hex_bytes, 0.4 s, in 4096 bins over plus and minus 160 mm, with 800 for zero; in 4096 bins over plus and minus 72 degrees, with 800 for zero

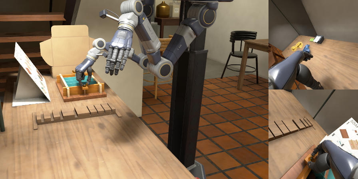R -267 480 1410, 0 100 0, -75 0 -66, 10, tips 17 29 124, 15 65 125, 7 44 75, -10 40 66, -21 39 59. L -73 257 962, -15 99 4, 17 -2 98, 96, tips 15 12 123, 21 -106 124, 4 -106 125, -13 -107 122, -28 -104 102. Base. Camera 1328, 1 34 94, 100 -3 0

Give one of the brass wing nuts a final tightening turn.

7E38037FF8038004E5FFF7F47F27FD80080080080080080080080080080080080080D802804800800800000800800800800800800800800800800800800800800800800800800
